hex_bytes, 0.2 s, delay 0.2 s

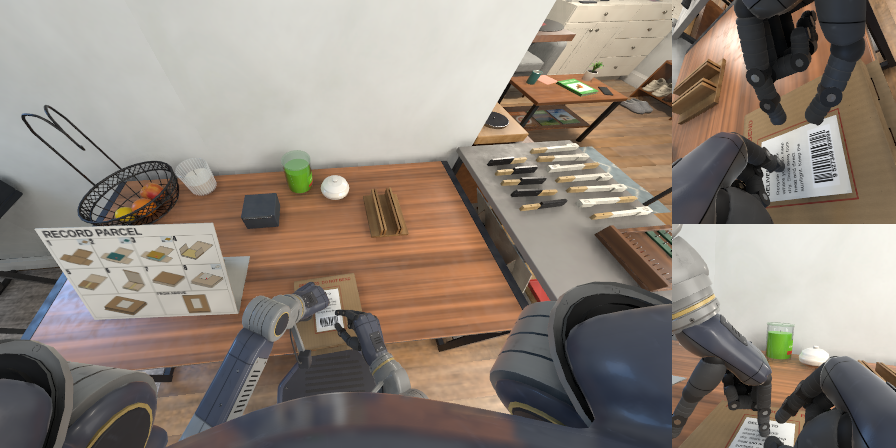R 8 629 127, -63 66 41, 4 -50 86, 6, tips 17 34 123, 15 65 127, 7 45 63, -10 43 56, -22 42 51. L -69 666 164, -19 98 8, -82 -12 -56, 66, tips 15 11 123, 17 -96 127, 6 -44 74, -10 -40 67, -21 -39 60. Base. Camera 710, 0 82 57, 100 0 0

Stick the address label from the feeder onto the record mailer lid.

6D28DA6D68B0800887E2A8017F08078128188008008008008008008008008008008E387B7F78008008004BF8008008008017D27F0800800800800800800800800800800800800
